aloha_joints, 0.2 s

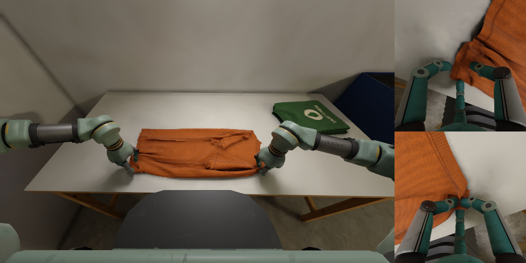R joints 67 61 -85 123 -139 100 2, 383 -292 822, 0 0 -100, -86 -50 0, 5, tips 0 -12 144, 8 3 142, -10 5 143. L joints 93 59 -116 119 -124 81 9, 402 307 829, 0 0 -100, 87 -49 0, 43, tips 0 29 147, 25 -14 146, -25 -15 146. Torso joints 355. Base. Head 0 48. Camera 104 0 1388, 67 0 -74, 0 -100 0
[1.614, 1.037, -2.030, 2.074, -2.166, 1.411, 0.150, 0.30, 0.000, 0.029, 0.147, 0.025, -0.014, 0.146, -0.025, -0.015, 0.146, 1.170, 1.070, -1.489, 2.152, -2.423, 1.743, 0.030, 0.03, 0.000, -0.012, 0.144, 0.008, 0.003, 0.142, -0.010, 0.005, 0.143, 0.355, 0.000, 0.000, 0.000, 0.001, 0.836]

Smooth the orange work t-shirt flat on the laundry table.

[1.577, 1.029, -2.032, 2.057, -2.186, 1.381, 0.166, 0.30, 0.000, 0.029, 0.147, 0.025, -0.014, 0.146, -0.026, -0.015, 0.146, 1.170, 1.069, -1.489, 2.152, -2.424, 1.743, 0.030, 0.05, 0.000, 0.006, 0.133, -0.013, -0.008, 0.127, 0.013, -0.007, 0.127, 0.355, 0.000, 0.000, 0.000, -0.001, 0.836]
